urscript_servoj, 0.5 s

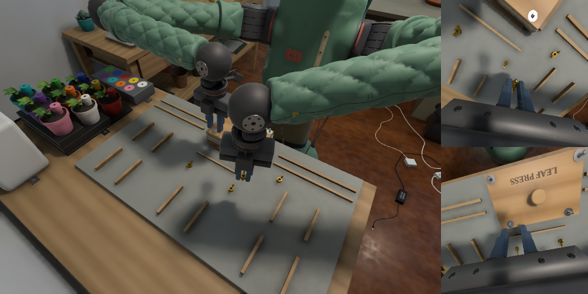R joints 107 53 -95 127 102 -90 85, 597 -182 101, 0 0 -100, 18 98 0, 26. L joints 121 20 -116 99 117 -73 80, 743 -41 117, 1 0 -100, -19 98 0, 13. Torso joints 454. Camera 1068 39 598, -60 -26 -75, -39 92 0
servoj([1.8663, 0.9170, -1.6660, 2.2163, 1.7856, -1.5765, 1.4767]) # right
rq_move(196) # right
servoj([2.1204, 0.3519, -2.0267, 1.7356, 2.0428, -1.2664, 1.3889]) # left
rq_move(225) # left
set_torso([0.454])

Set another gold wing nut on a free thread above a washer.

servoj([1.8592, 0.7687, -1.6753, 2.0419, 1.7903, -1.5643, 1.4561]) # right
rq_move(189) # right
servoj([2.1903, 0.5741, -2.0475, 2.0224, 1.9930, -1.2687, 1.2586]) # left
rq_move(254) # left
